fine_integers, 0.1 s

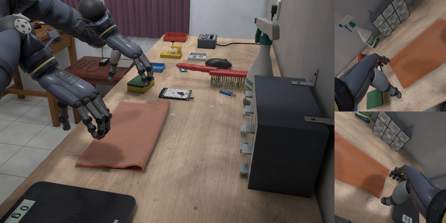R 413 -90 899, 1 1 -100, 100 2 1, 70, tips 15 4 125, 21 90 126, 4 89 126, -12 89 121, -28 91 109. L 412 197 893, 0 0 -100, -100 7 0, 96, tips 15 10 124, 21 -105 124, 4 -104 125, -13 -104 122, -28 -103 103. Camera 710 -601 1233, -20 86 -47, 98 22 0
41312,-9033,89854,-21991,-22420,-142,7050,1516,416,12461,2132,8989,12552,372,8941,12552,-1205,8923,12120,-2782,9055,10864,41171,19713,89253,-21410,22954,-63,9600,1469,1026,12360,2112,-10462,12448,418,-10432,12514,-1292,-10422,12197,-2799,-10277,10316

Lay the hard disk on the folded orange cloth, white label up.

41905,-10679,92707,-21987,-22411,-118,7012,1525,422,12465,2138,8980,12557,371,8963,12553,-1201,8942,12112,-2800,9141,10832,42933,21639,90290,-19067,25001,-21,9600,1469,1127,12316,2046,-10526,12417,432,-10441,12486,-1290,-10452,12189,-2794,-10325,10317
